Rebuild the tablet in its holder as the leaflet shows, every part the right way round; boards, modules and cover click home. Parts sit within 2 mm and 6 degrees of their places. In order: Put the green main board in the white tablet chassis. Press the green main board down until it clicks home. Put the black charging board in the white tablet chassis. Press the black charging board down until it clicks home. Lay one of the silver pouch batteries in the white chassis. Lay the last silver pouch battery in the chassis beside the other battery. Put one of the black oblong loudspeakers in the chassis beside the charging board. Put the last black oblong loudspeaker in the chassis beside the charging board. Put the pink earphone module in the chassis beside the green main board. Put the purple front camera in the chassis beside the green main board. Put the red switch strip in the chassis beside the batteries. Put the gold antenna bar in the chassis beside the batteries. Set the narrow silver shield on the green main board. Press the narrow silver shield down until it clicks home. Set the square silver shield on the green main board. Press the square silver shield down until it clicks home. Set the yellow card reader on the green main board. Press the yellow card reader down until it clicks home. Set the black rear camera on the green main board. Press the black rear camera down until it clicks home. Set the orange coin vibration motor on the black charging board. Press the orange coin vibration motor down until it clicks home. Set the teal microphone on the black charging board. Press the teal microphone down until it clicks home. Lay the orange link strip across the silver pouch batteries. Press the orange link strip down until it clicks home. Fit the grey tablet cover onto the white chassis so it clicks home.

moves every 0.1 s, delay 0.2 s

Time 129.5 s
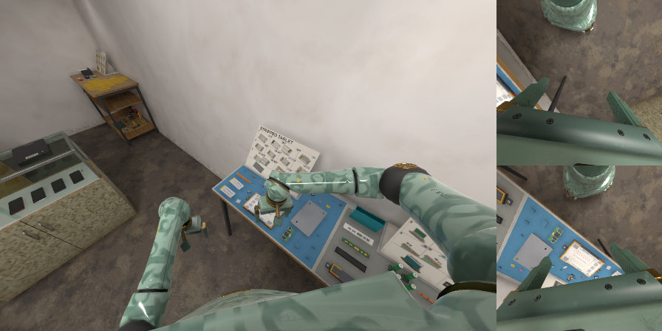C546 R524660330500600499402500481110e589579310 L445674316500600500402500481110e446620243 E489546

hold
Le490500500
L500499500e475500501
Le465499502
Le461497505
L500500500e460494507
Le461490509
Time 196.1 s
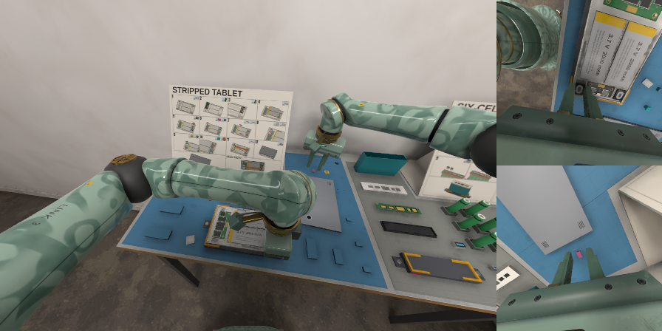C545 R560613360499600500410499544026e598542299 L516614292500600500514500599017e445565305 E500545

R502503502
R501501500500499500500
hold
hold
hold
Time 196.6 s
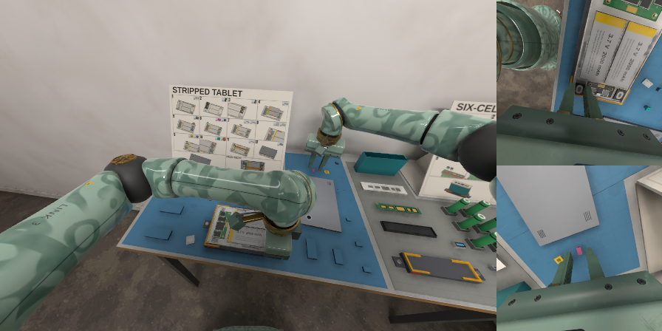C545 R563617362500600500406500534026e597544300 L516614292500600500514500599017e445565305 E500545

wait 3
R500502500500500500490 L500501500
R500505500500499500500 L500503500501501500500
R500507500 L500503500
R500506500500499500500 L500503499
R500504500
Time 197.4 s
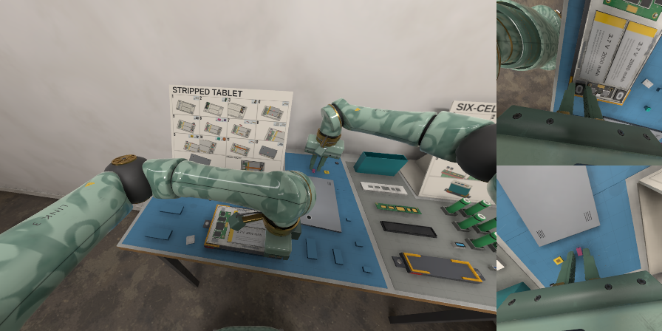C545 R563618362500600500406500533016e597545300 L516615292500600500514500599017e445566305 E500545

R500503500 L500501500
L500500500
R500501499
hold
hold
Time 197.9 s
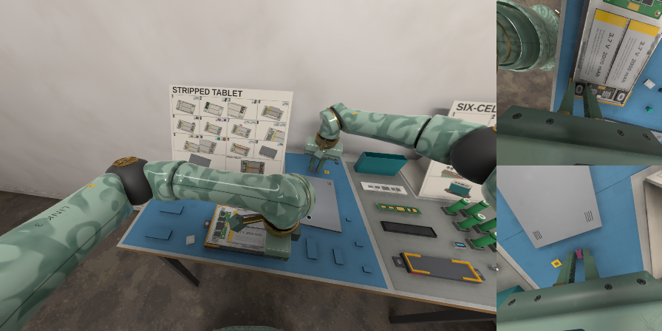C545 R563621363500600500405500532016e596546301 L516616292500600501515499599017e445567304 E500545

R500499500
hold
R500499500500500500493
hold
hold
hold
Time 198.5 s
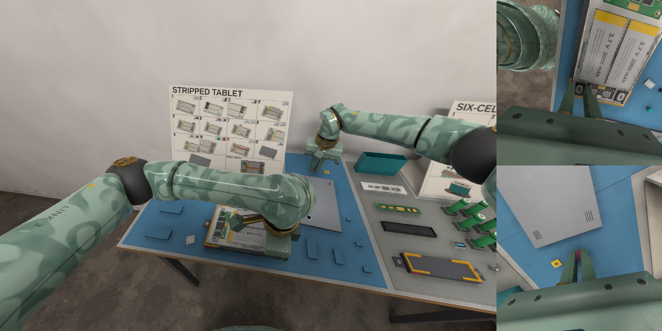C545 R563621363500600500405500532008e596547301 L516616292500600501515499599017e445567304 E500545

hold
hold
R499500499500500500497
hold
R500499499
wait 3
L500499499500500500510
L500499499500500500503
L500497500
L499491500
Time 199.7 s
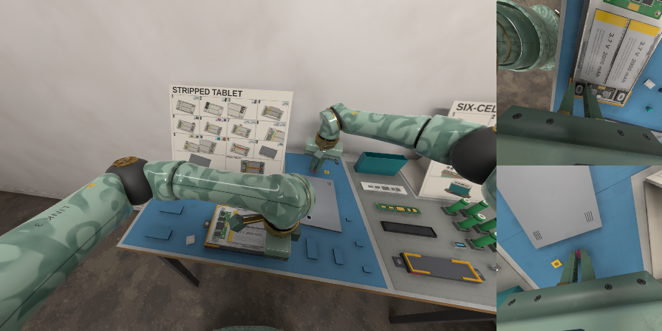C545 R563621362500600500405500532008e596547301 L516616292500600501515499599017e445567304 E500545

R500496500 L496483502
R500491500 L491475507
R494485495500503500500 L481471515
R485480488500510500500 L469471523e468481503
R474478480500516500500 L461477529e460488499
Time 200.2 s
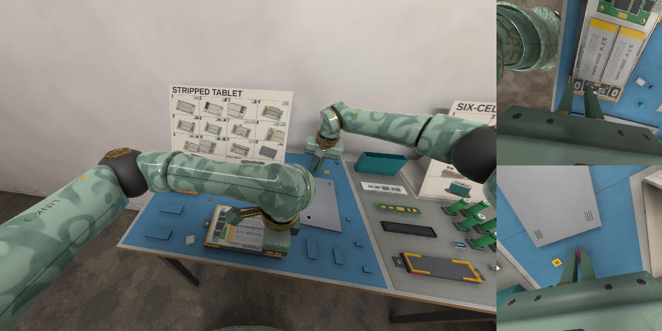C545 R563619363500600500405500532008e596546300 L514610293500600501515499599020e443561306 E500545

R464480472500519500500 L457485533e457493496
R456485465500519500500 L455492535e457498493
R452489462500520500500 L454496535e460502490
R450491460499520500500 L454499534e463505488
R450493459499520501500 L455501534e467506487
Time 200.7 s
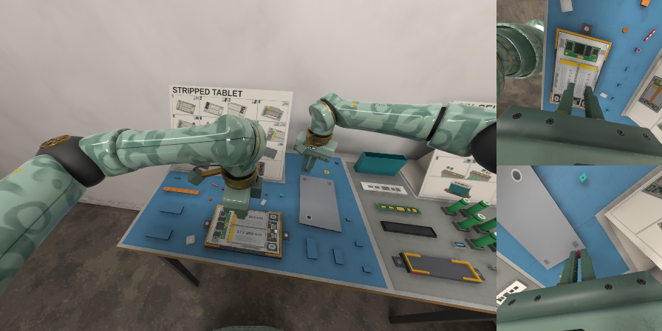C545 R548610351500600500418500557008e598540300 L495599309500600501515499599020e423555305 E500545

R449496460500520501500 L455503535e471507486
R449498460500520500500 L455504535e475508486
R449499459499520500500 L455505534
R449501459499520501500 L457506532
R449502460500520501500 L463505528
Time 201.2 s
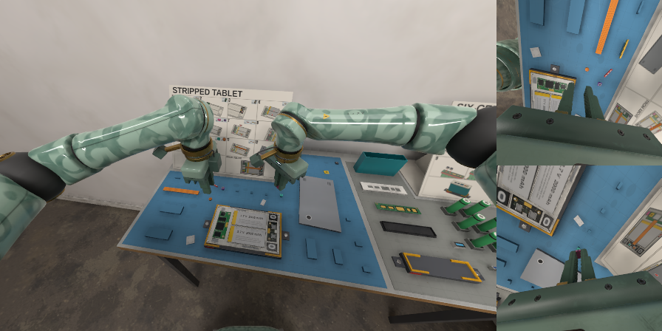C545 R519607328501600501447500585008e585541305 L468600329500600500515500599020e403560297 E500545

R450504460500520501500e459516508 L471504522
R452506461500520501500e457519506 L480502515
R454508463500520501500 L489501509
R460509468500520500500 L495500504
R468510474500520500500
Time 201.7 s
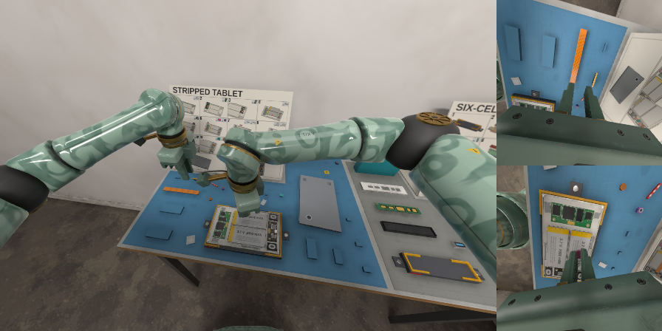C545 R493609306500600500482500598008e563548308 L452602341500600500515500599020e399561294 E500545

R477510480500518501500 L500499500
R485508487500513501500
R491506493500508501500
R496504496
R499502498500501500500
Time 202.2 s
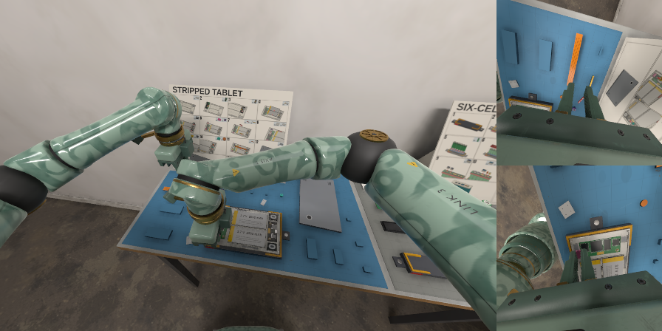C545 R480613296500600500511500599008e551554307 L451602342500600500515500599020e399561294 E500545

hold
hold
R500499500
hold
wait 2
R500502500
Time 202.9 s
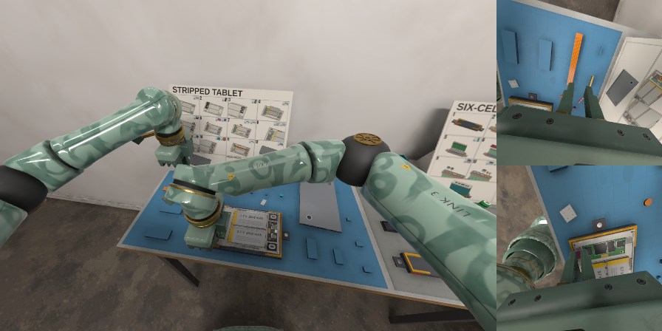C545 R479614295500600500514500599008e550555307 L451602342500600500515500599020e399561294 E500545

R501504500
R501504499
R500502499
R500502500
R500502500
hold
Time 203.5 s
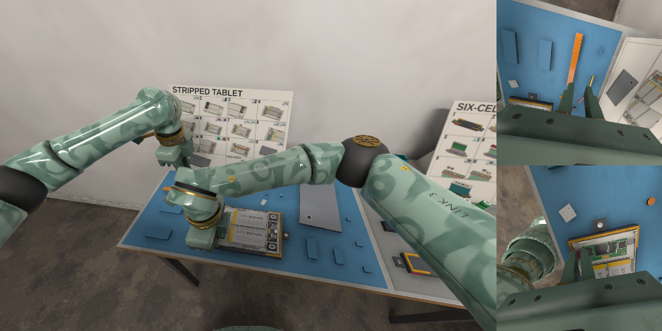C545 R479616295500600500514500599008e550556307 L451602342500600500515500599020e399561294 E500545

hold
R500500499
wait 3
R500499500500500500504 L500500499500500500497
hold
R500496499
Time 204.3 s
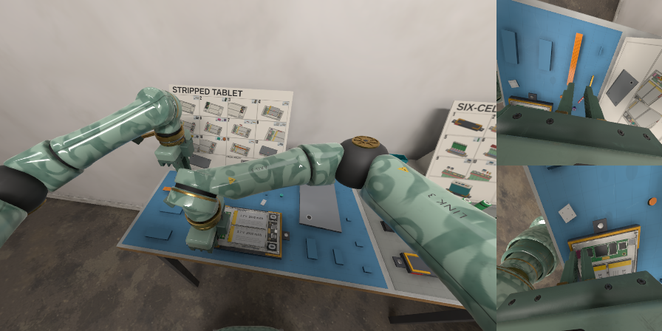C545 R479617295500600500514500599008e550556307 L451602342500600500515500599020e399561294 E500545

R501491499
R504483501500501500500
R511474504500503500500
R521470507500505500500 L504499499
R532472511500506500500 L509498499
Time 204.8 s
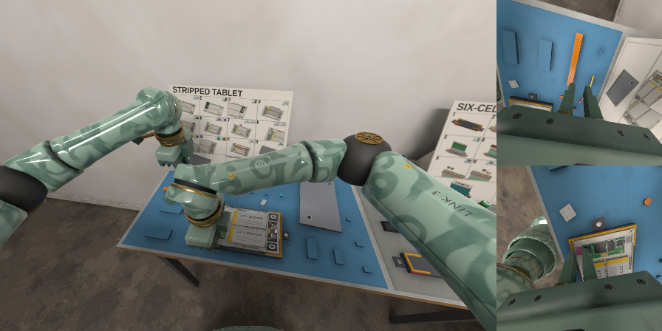C545 R479613295500600500514500599012e551554307 L451602342500600500515500599017e399561294 E500545

R541478514500506500500e542489501 L518496499
R546484516500505500500e547493498 L528494498
R548490517499505500500e548495494 L534494497
R548495517499506499500 L535496497
R549499517500506499500 L534503498
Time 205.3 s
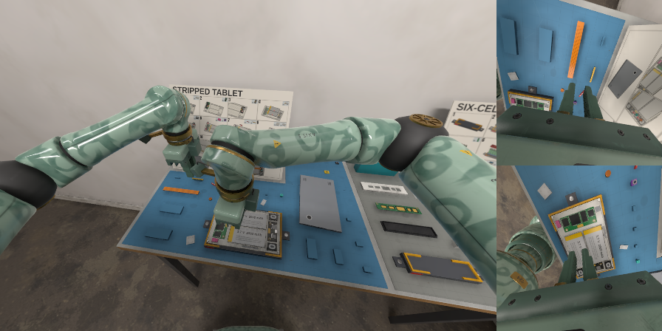C545 R499600303499600500525500597012e575546307 L460601341500600500515500599017e406560298 E500545

R549501517500506499500 L531512498
R549502518500505499500 L526520498
R548503518500505500500 L519526498e517522500
R548505517500506500500 L512526498
R548506517500506499500 L506520499
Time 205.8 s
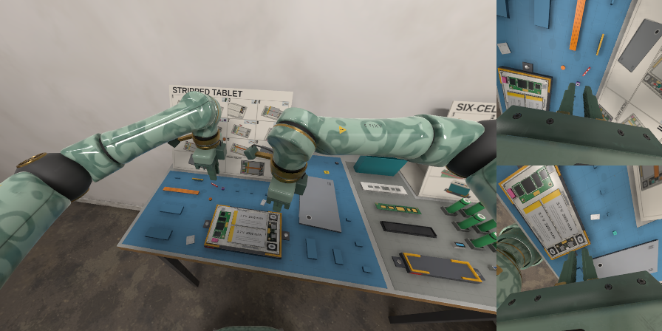C545 R525600313500600500535500594012e599545299 L476607341500600500515500599017e417565301 E500545

R543505515500505499500 L503512499
R534503512500505499500 L501507499
R524502508500505499500 L500503500500499500500
R514501505501505500500
R506501502501504500500 L500499500500500500500
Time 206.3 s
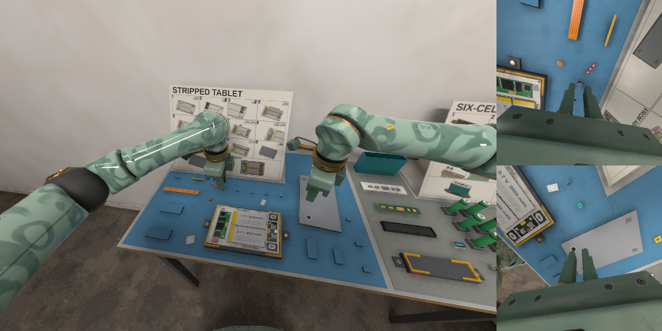C545 R546603321500600500544501590012e613545289 L479615341500600500515500599017e419570301 E500545

R502500500 L500499499
hold
hold
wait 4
L500503500
L500506500
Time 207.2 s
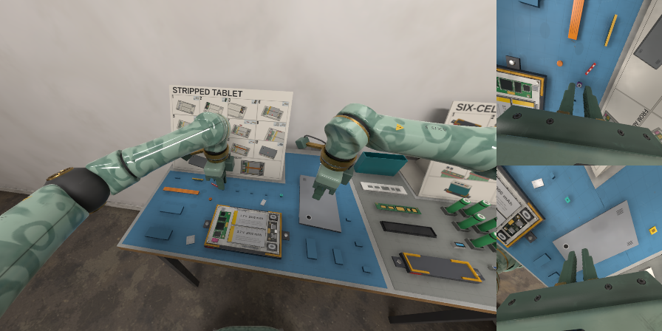C545 R549603322500600500548500588012e614545288 L479615341500600500514500599017e419570301 E500545

L500507499
L500506499
L500505500
L500503500
L500502499
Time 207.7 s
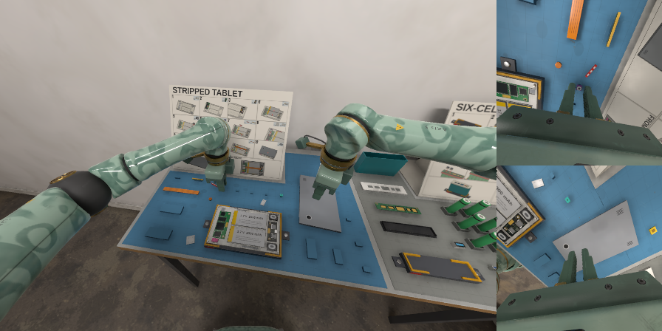C545 R549603322500600500548500588012e614545288 L479618341500600500515500599017e420571300 E500545

L500501499
hold
hold
L500500499501500501493
hold
L500499500500500500500
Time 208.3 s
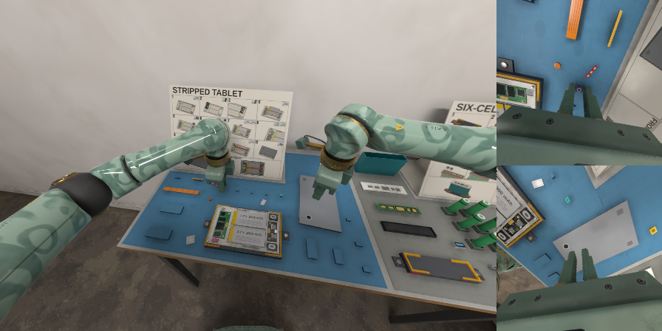C545 R549603322500600500548500588012e614545288 L479619341499600500514500599010e420572300 E500545

hold
hold
hold
L500499499500500500503
hold
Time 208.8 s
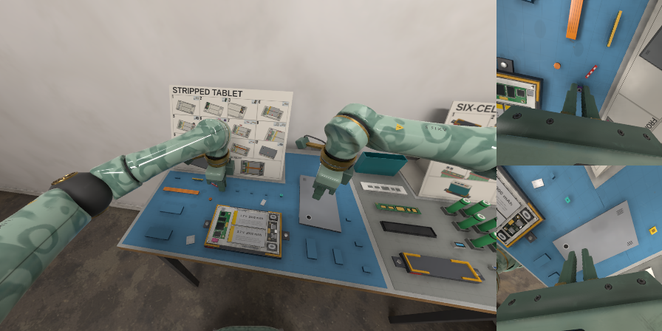C545 R549603322500600500548500588012e614545288 L479619341499600500514500599010e420572300 E500545

L500500499500500500496
hold
hold
L500499500
L500499500500500500497
L500499500500500500504
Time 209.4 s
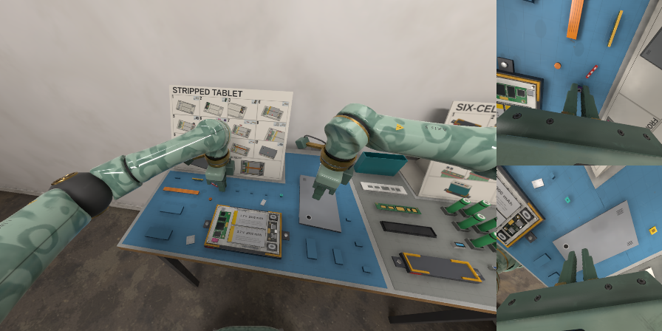C545 R549603322500600500548500588012e614545288 L479619341499600500514500599009e420572300 E500545

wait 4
L500494499
L500487498
L501479490
L502476481
L503481471
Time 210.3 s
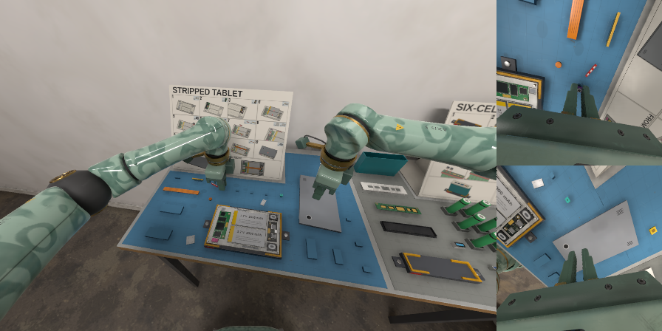C545 R549603322500600500548500588012e614545288 L479616340499600500514500599009e419569301 E500545

L505490465
L505501464
L504509467e494509495
L502512477e496512495
L502511487
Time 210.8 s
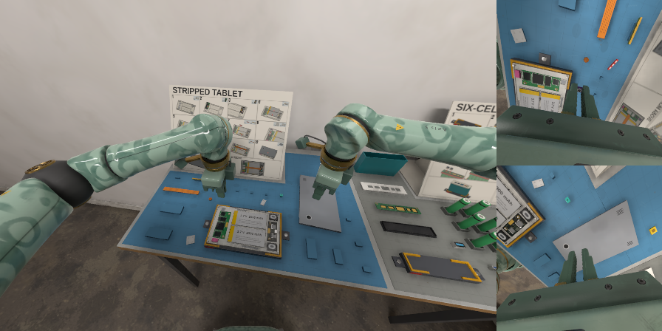C545 R549603322500600500548500588012e614545288 L481610324499600501514499599009e414567300 E500545

L501508493
L501504497
hold
hold
hold
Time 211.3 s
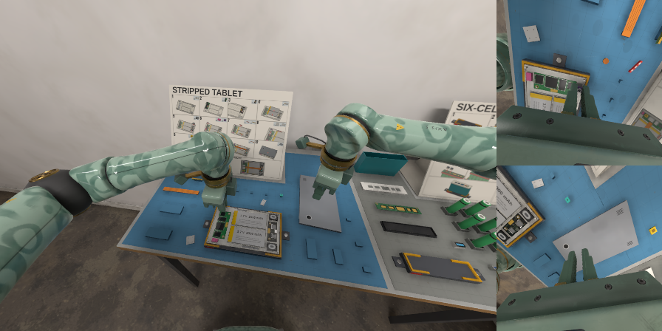C545 R549603322500600500548500588012e614545288 L482615319499600500514500599009e413569299 E500545

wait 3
L499502500
L499503500
L499504499
L499503499
L500502500
L500501500
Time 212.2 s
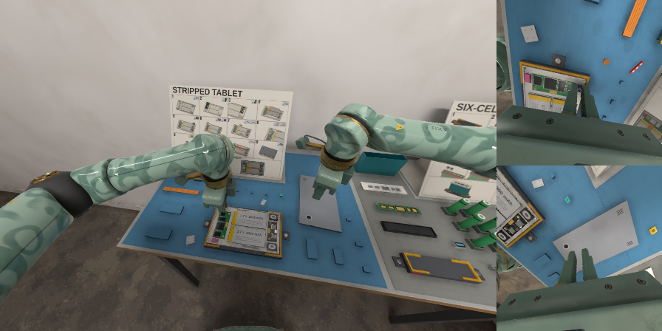C545 R549603322500600500548500588012e614545288 L482616319499600500515500599009e413570298 E500545

hold
hold
hold
L500500500500500500510
L500500500500500500504
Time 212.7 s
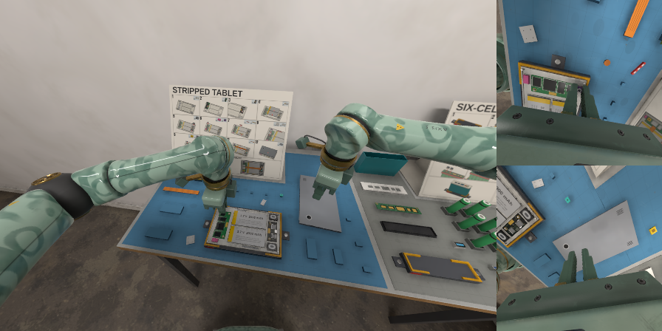C545 R549603322500600500548500588012e614545288 L482617319499600500514500599009e413571298 E500545

L500496499
L500491500
L499487502500504500500
L498485504500511500500
L497486508500518500500
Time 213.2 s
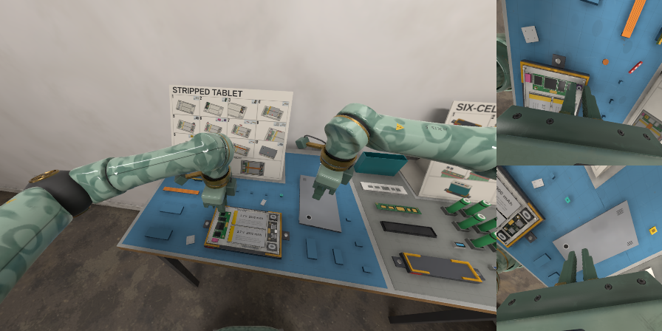C545 R549603322500600500548500588012e614545288 L482614319499600500515500599013e413569298 E500545

L496488510500525500500
L495491512500529500500
L495493514500531500500e503507499
L495495514500532500500e504510498
L495496514500532499500e504509498
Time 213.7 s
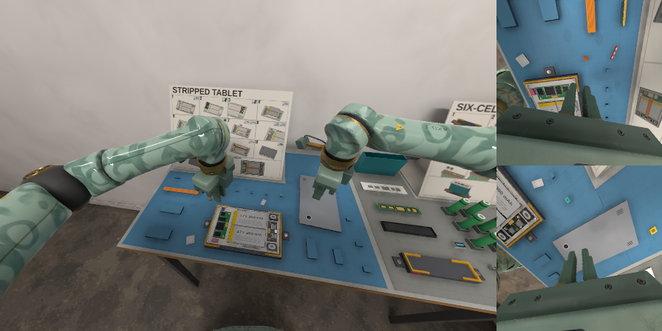C545 R549603322500600500548500588012e614545288 L479608326499600500558500581013e414568299 E500545

L494497515501532500500e505509498
L494499516501532500500
L495501515500532500500
L494502515500531500500
L494503515501531500500e504505500
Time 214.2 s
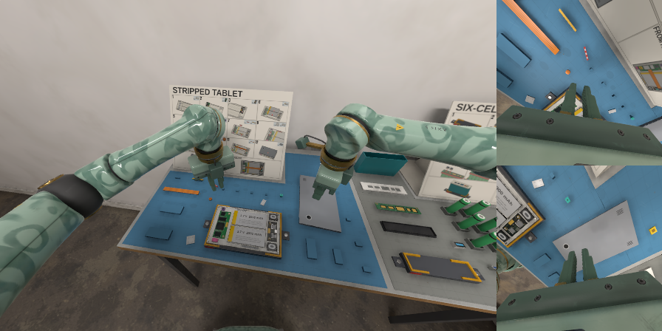C545 R549603322500600500548500588012e614545288 L477607333500600500592500540013e416572299 E500545

L495504515501532499500e502502500
L495505514501532499500e503503500
L495507513501532500500
L495509512501529500500
L496511511500525500500e505506498
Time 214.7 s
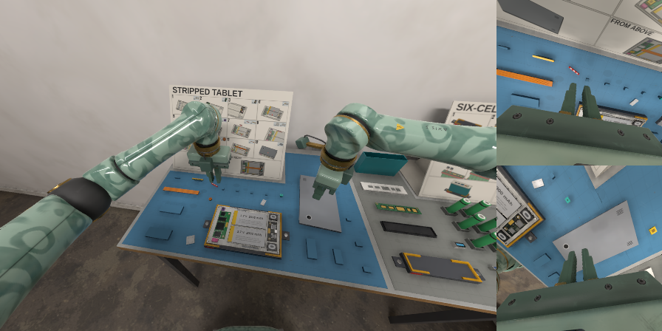C545 R549603322500600500548500588012e614545288 L474610342500600500597500476013e419576298 E500545

L496512509501520500500e503505498
L497512507501514500500e504508497
L498510504500508500500e505509497
L500505502500504500500
L500502500
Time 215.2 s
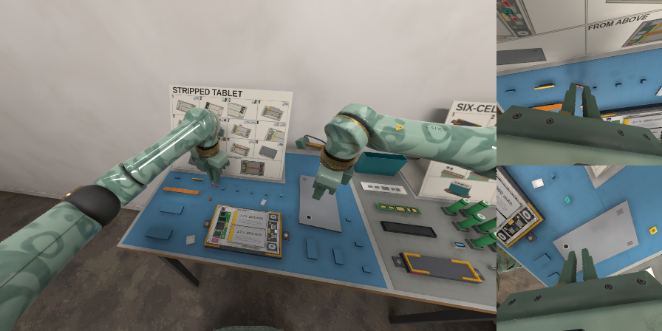C545 R549603322500600500548500588012e614545288 L472616346500600500585500447013e422579297 E500545

hold
hold
hold
L500500500501500500522
hold
hold
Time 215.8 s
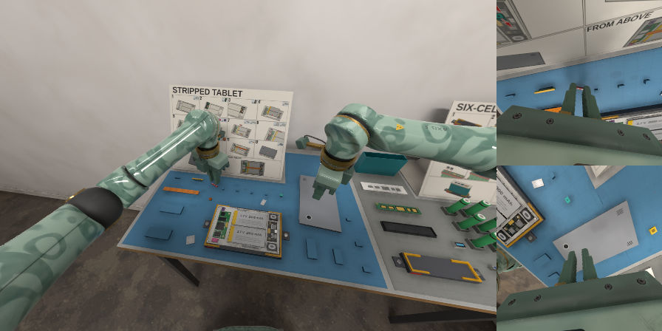C545 R549603322500600500548500588012e614545288 L472617347500600500584500445013e423580297 E500545

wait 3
L500502499
L500505499
L500506499
L499506500
L500505500
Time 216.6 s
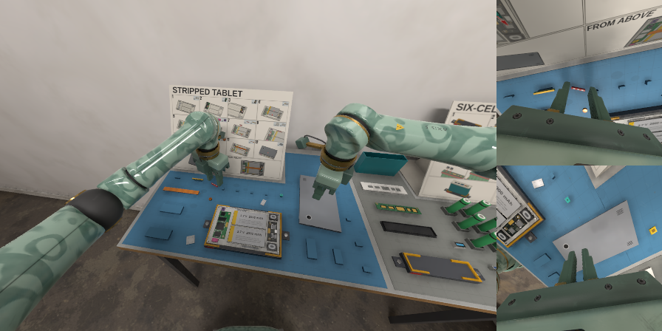C545 R549603322500600500548500588012e614545288 L472618347500600500584500445035e423582296 E500545

L500503500
L500502499
hold
hold
hold
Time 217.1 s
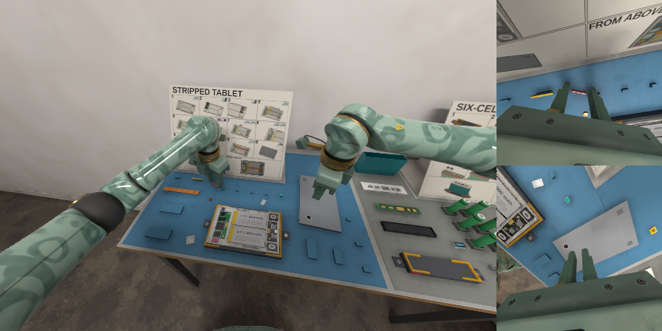C545 R549603322500600500548500588012e614545288 L472620347500600500584500445035e423583295 E500545

L500500500500500500493
hold
hold
L500499499
hold
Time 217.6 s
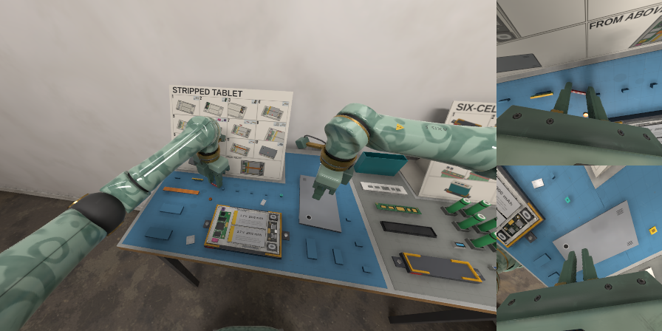C545 R549603322500600500548500588012e614545288 L472621347500600500584500445028e423583295 E500545

hold
L500499500500500500495
hold
L500499499500500500494
hold
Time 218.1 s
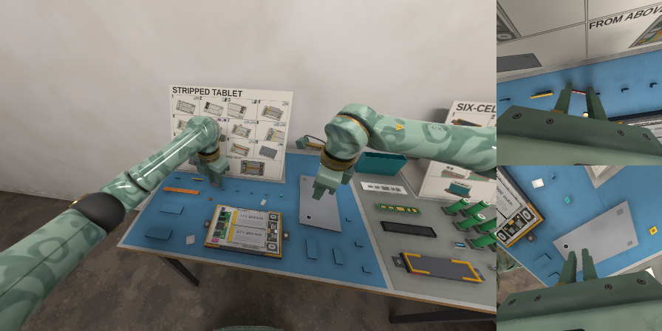C545 R549603322500600500548500588012e614545288 L472620347500600500584500445027e423583295 E500545

hold
L500500500
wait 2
L500494499
L501487498
L505478494500496500500
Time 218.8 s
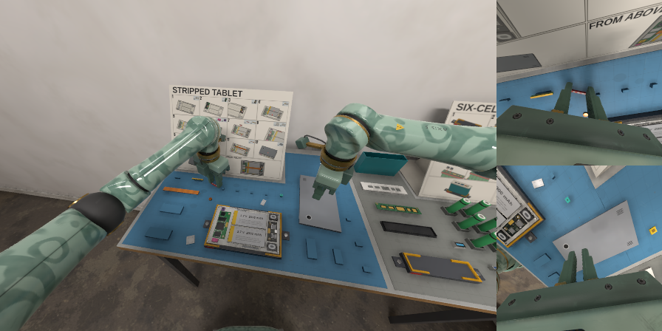C545 R549603322500600500548500588012e614545288 L472620347500600500584500445027e423582296 E500545

L510472488500492500500
L517474481500491500500
L522480475499491500500
L525488472499490500500
L526494472499490500500
